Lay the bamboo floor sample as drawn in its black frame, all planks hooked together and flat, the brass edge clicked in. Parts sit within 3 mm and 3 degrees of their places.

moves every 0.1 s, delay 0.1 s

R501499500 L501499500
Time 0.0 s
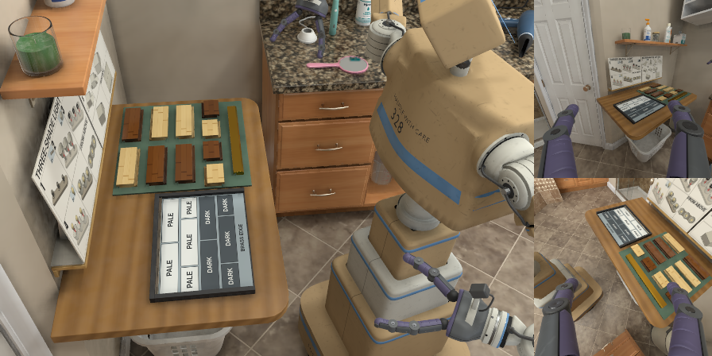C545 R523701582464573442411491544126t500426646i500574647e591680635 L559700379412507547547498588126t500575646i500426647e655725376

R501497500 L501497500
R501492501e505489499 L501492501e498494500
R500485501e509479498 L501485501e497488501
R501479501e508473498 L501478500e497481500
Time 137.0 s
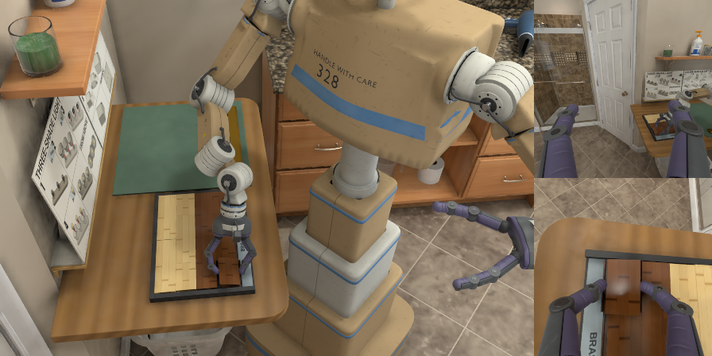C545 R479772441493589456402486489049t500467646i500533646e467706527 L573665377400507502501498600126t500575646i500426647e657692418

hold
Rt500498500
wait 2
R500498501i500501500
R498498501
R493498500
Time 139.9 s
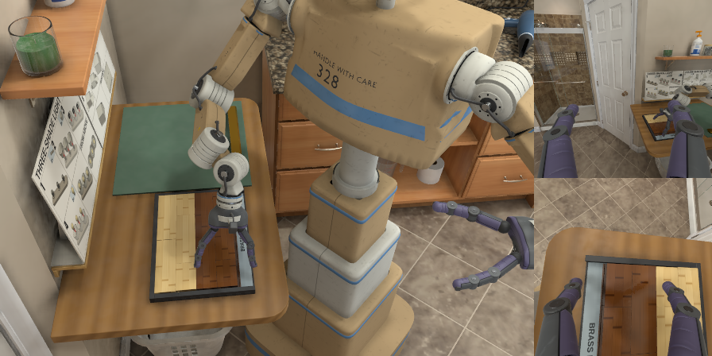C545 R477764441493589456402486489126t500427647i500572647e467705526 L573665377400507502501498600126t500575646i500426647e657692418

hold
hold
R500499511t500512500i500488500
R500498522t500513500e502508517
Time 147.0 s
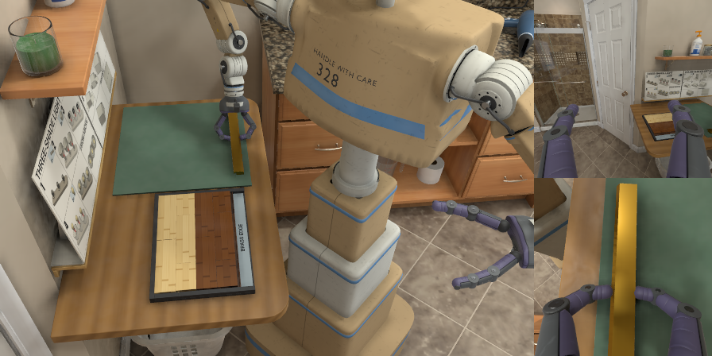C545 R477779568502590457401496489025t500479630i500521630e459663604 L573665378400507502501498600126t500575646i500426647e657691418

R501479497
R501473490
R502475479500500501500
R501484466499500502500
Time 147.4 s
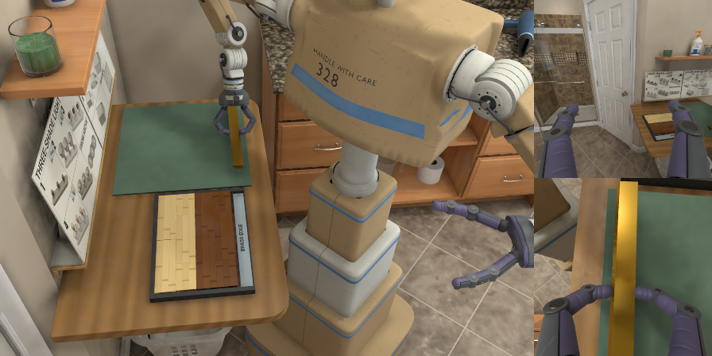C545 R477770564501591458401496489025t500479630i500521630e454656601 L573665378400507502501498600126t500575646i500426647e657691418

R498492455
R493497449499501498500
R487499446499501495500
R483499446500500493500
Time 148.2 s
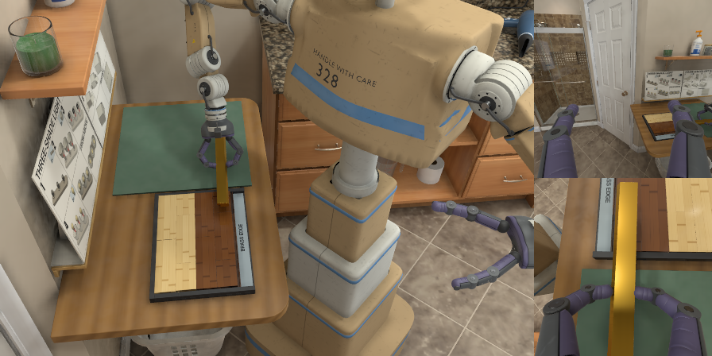C545 R469768520508590456401504490025t500479630i500521630e455674597 L573665378400507502501498600126t500575646i500426647e657691418

R512499449499500508500
R522499448498500512500
R526498452497500514500
R527498456497500514500
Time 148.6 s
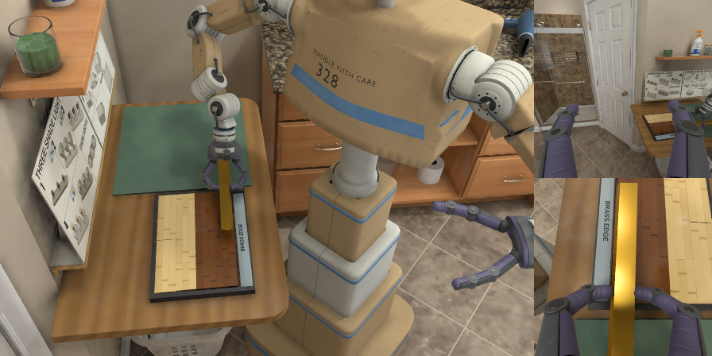C545 R476768498495588454401489490025t500479630i500521630e462696586 L573665378400507502501498600126t500575646i500426647e657691418

R525498459497501513500e533543474
R523500458498501512500e526536465
R520503456499501511500e513527449
R513506458500500507500e507519448
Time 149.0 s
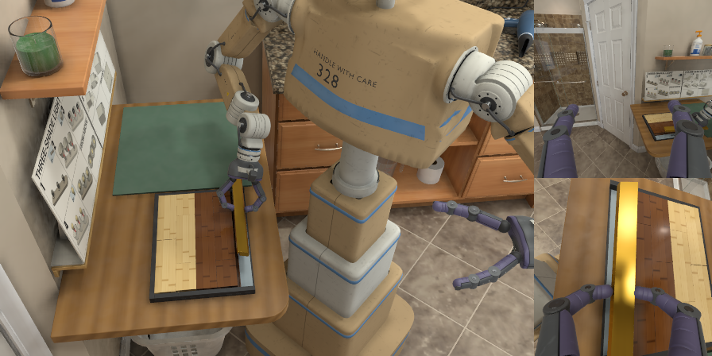C545 R486768479480585451404473491025t500478630i500520630e472712570 L574665378400507502501498600126t500575646i500426647e657691418

R506508465500500504500e508513460
R503507477
R502503489
R501501495499500500500
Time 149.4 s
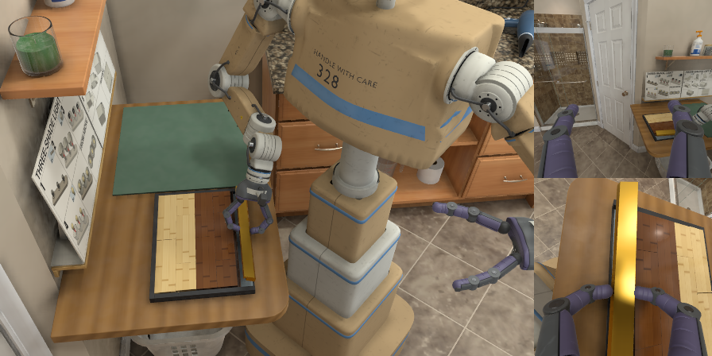C545 R488772467477585452405469491025t500478630i500520630e476716558 L573665377400507502501498600126t500575646i500426647e657691418

R500500498
hold
R500499501
hold
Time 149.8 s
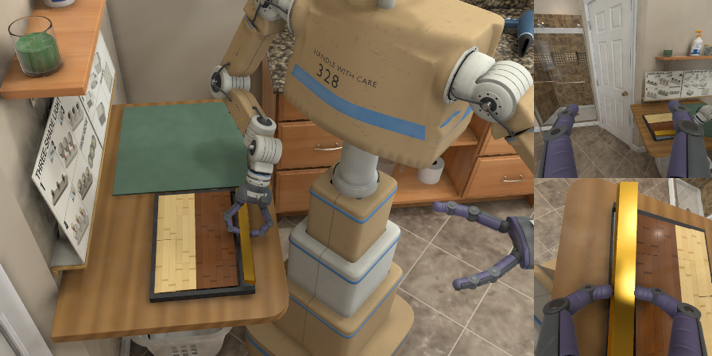C545 R488772466477584451405469491025t500478630i500520630e476716558 L573665377400507502501498600126t500575646i500426647e657691418

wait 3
R500498502
R500498503
hold
Rt500507496
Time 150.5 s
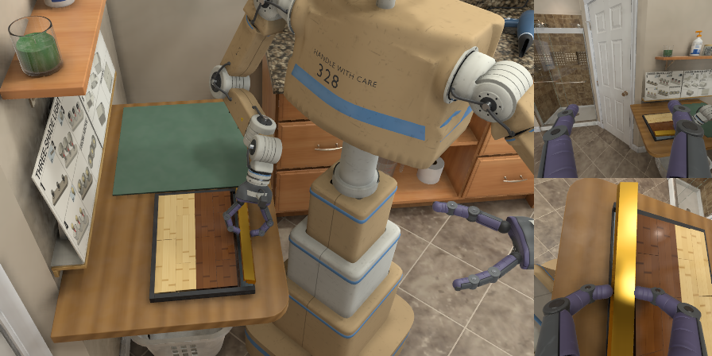C545 R488772467477584451405469491025t500478630i500520630e476716558 L573665377400507502501498600126t500575646i500426647e657691418

hold
R499500501
R498503503
R497506505500499500500
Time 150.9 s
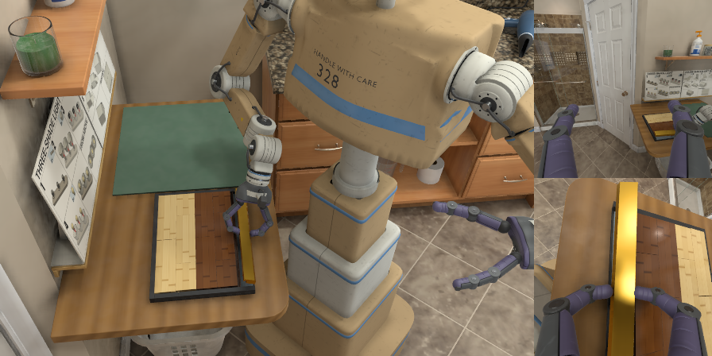C545 R487773467477584451405469491025t500479630i500521630e476716558 L573665377400507502501498600126t500575646i500426647e657691418

R496506506
R496506507
R497503508
R499500509501500500500
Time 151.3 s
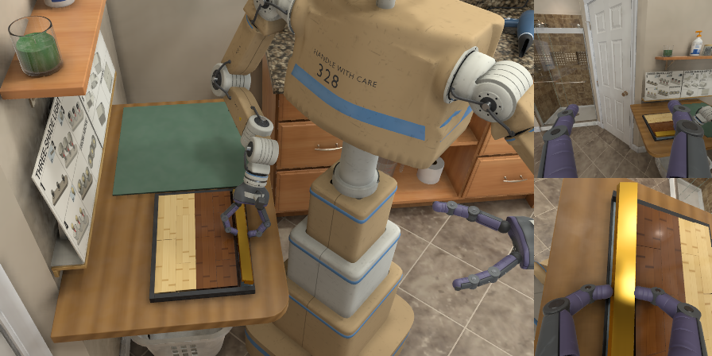C545 R486775469478584451405469490025t500479630i500521630e476716561 L573665377400507502501498600126t500575646i500426647e657691418

R500500507
R500502505502500501500t500508496i500490496
R499503503503500501500
R499502503504500500500
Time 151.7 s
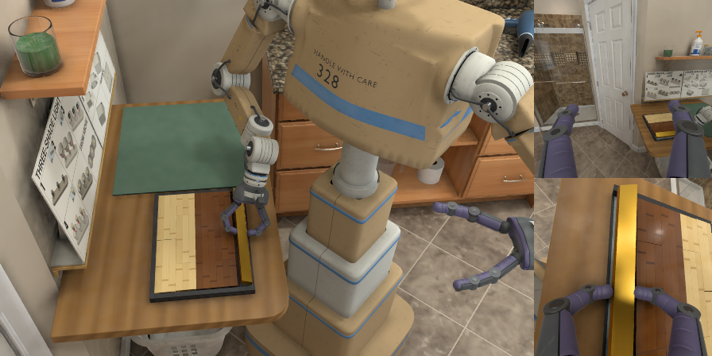C545 R486776470477585453406469489025t500479630i500521630e476716561 L573665377400507502501497600126t500575646i500426647e657691418

R498501502
R498501502
hold
hold
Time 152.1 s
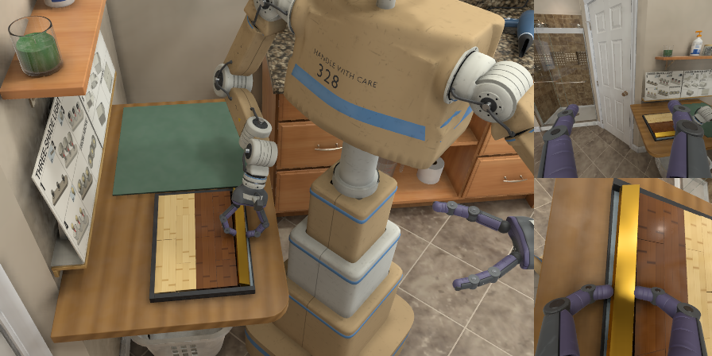C545 R485777470478587455405470488025t500479630i500521630e478717560 L573665377400507502501498600126t500575646i500426647e657691418

R500499501
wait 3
Rt500507497i500490497
R500499502t500503499i500496499
Rt500499500i500501500
R499499503t500497500i500503500
Rt500496500i500504500
Ri500503500
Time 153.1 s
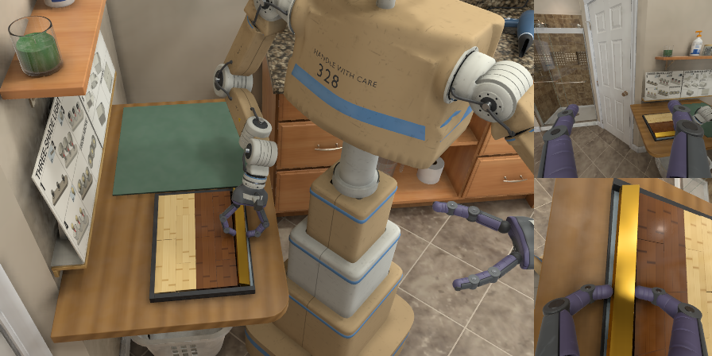C545 R485777470478587456405470488028t500477630i500523631e478717561 L573665377400507502501498600126t500575646i500426647e657691418

hold
Rt500499500
hold
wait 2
R498499500
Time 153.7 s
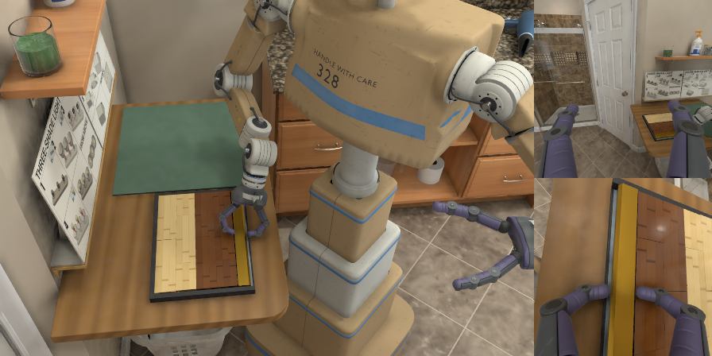C545 R485777470477587455405470488034t500475630i500525631e478717561 L573665377400507502501498600126t500575646i500426647e657691418

R496499500
R496499501
R497499501
hold
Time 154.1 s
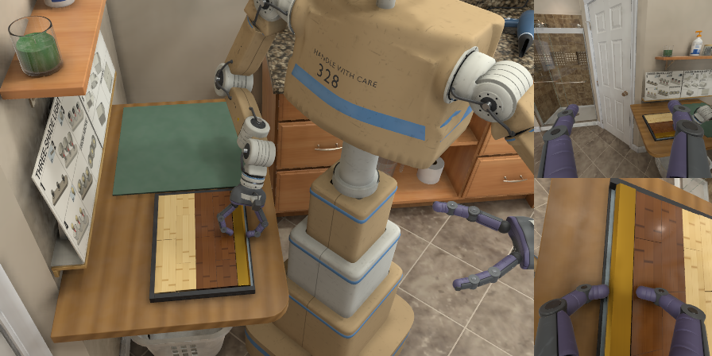C545 R484777470478587455405470488035t500473630i500525631e479717561 L574665377400507502501498600126t500575646i500426647e657691418

hold
R499496502
R501492503500500499500t500502500
R506491503500500497500
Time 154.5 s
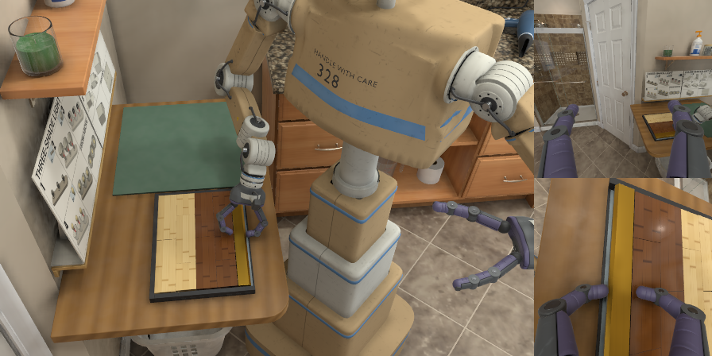C545 R484775470478587455405470488035t500473630i500525631e479717562 L573665377400507502501498600126t500575646i500426647e657691418

R510492502501500495500
R511496502501500495500
R509501503501500495500
R506504502500500496500t500499500
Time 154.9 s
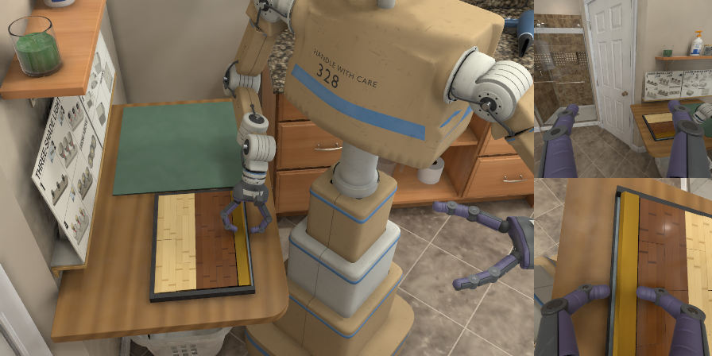C545 R488774471484589457403477488033t500475630i500525631e486719563 L573665377400507502501498600126t500575646i500426647e657691418

R503505502
R501505501500500499500
R500504501
R500503501
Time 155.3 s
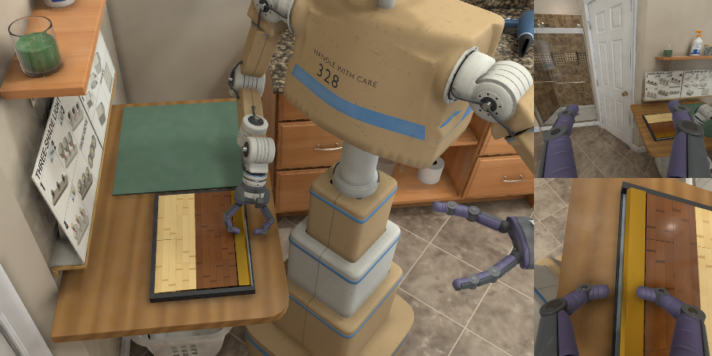C545 R489776471486589457403479488034t500474630i500525630e488720564 L573665377400507502501498600126t500575646i500426647e657691418

R500504502
hold
Ri500500502
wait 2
Ri500500503e508502500
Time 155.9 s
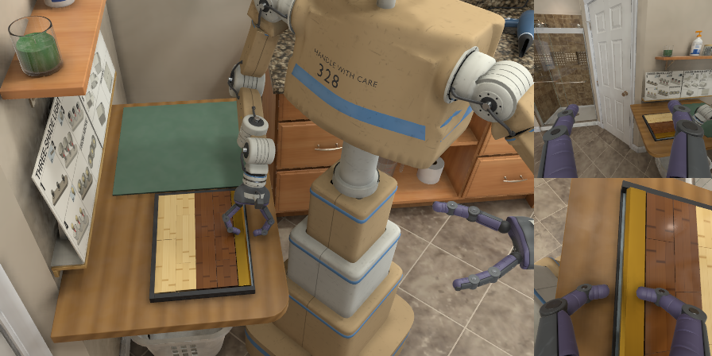C545 R489777471486589456403479488034t500474630i500525629e488720564 L573665377400507502501498600126t500575646i500426647e657691418

R500502501e524505502
Re537507502
Ri500502504e542507499
Re542505496
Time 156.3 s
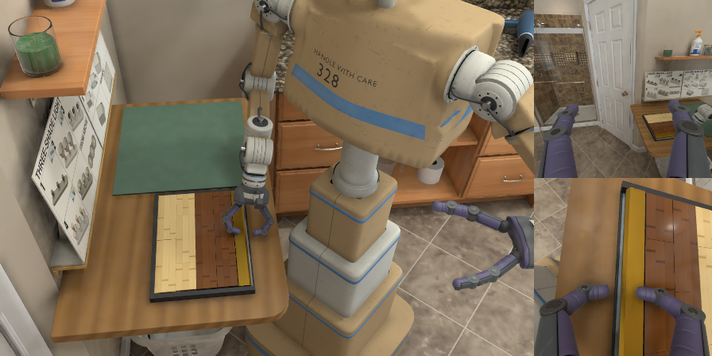C545 R489777471486589456403479488033t500474630i500524629e500722564 L574665378400507502501498600126t500575646i500426647e657691418

Ri500502504e543503493
Re543500489
Ri500502504e543497485
R500502500t500498500i500505504e543495481
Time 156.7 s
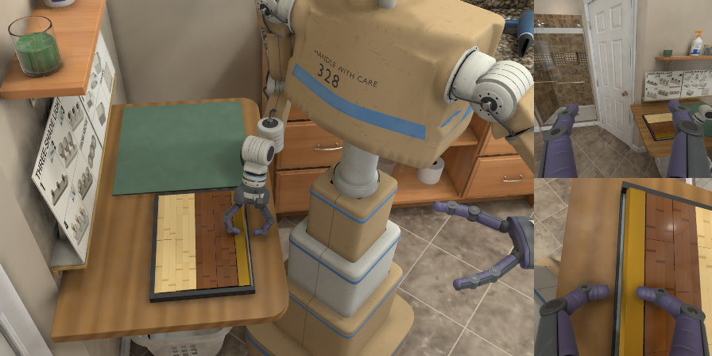C545 R489777471486589456403479488033t500474630i500524630e519722560 L574665378400507502501498600126t500575646i500426647e657691418

R500498500500499500500t500491504i500520513e529496485
R500493499500497500500t500488511i500524517e510499492
R499483496500493500500t500485514i500524516e496501495
R499472492500489500500i500519509e488503492
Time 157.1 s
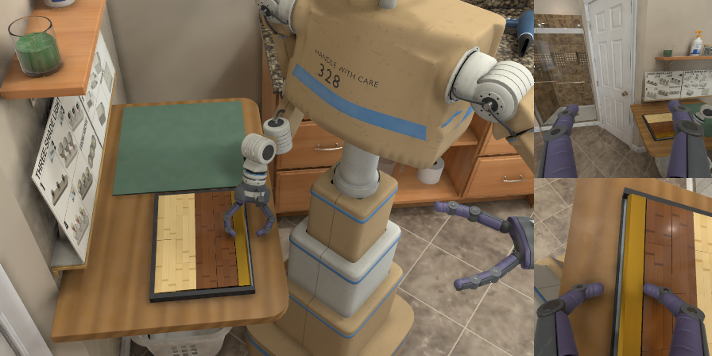C545 R489773470488589456404479483068t500461641i500546646e525721556 L574665377400507502501498600126t500575646i500426647e657691418

R500464486500487500500i500501501
R501462482500485500500i500493498
R501464481500486500500i500491497
R502469483500488499500
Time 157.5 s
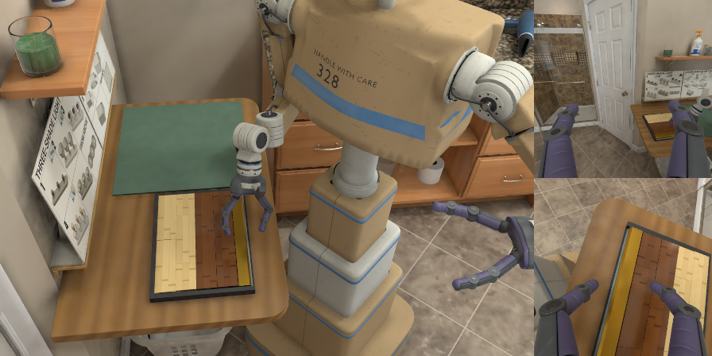C545 R489758463497589454409478464072t500456645i500545646e519723549 L573665377400507502501498600126t500575646i500426647e657691418

R501477488500491499500
R501484493500494500500
R500491497
hold
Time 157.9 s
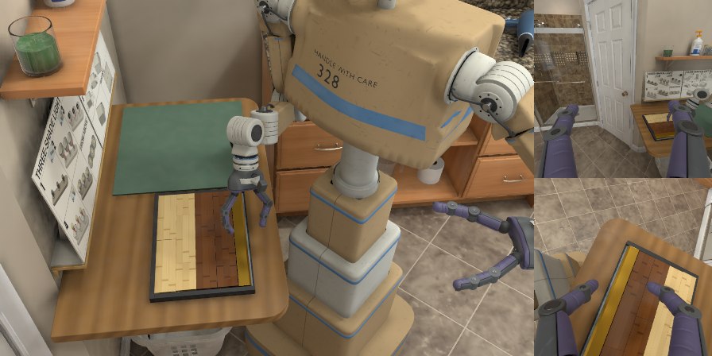C545 R490751459501589454413479456070t500456645i500543646e517722542 L573665377400507502501498600126t500575646i500426647e657691418

hold
hold
hold
hold
